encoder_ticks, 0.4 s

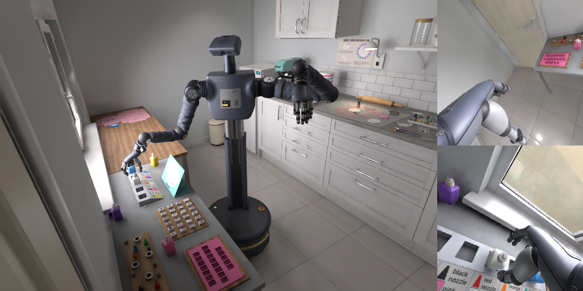R joints -11 22 36 107 3 -80 38, 356 -586 114, 1 0 -100, 42 -91 0, 63, tips 15 6 124, 23 84 125, 6 85 125, -10 40 59, -22 40 55. L joints 71 70 -36 122 76 -97 42, 465 324 474, 0 0 -100, -100 0 0, 96, tips 15 12 123, 21 -106 124, 4 -106 125, -13 -107 122, -28 -104 102. Torso joints 801. Base. Camera 1537 117 860, -89 -13 -44, -11 99 -7
1927,2303,2455,3264,2084,1142,2477,63,15,6,124,23,84,125,6,85,125,-10,40,59,-22,40,55,2851,2850,1633,3436,2908,939,2530,96,15,12,123,21,-106,124,4,-106,125,-13,-107,122,-28,-104,102,801,0,0,2048

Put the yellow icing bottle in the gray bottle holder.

1892,2253,2527,3387,2012,1004,2561,66,15,6,124,23,86,125,6,87,125,-10,40,64,-21,38,58,2851,2851,1634,3437,2909,939,2530,96,15,12,123,21,-106,124,4,-106,125,-13,-107,122,-28,-104,102,801,0,0,2048
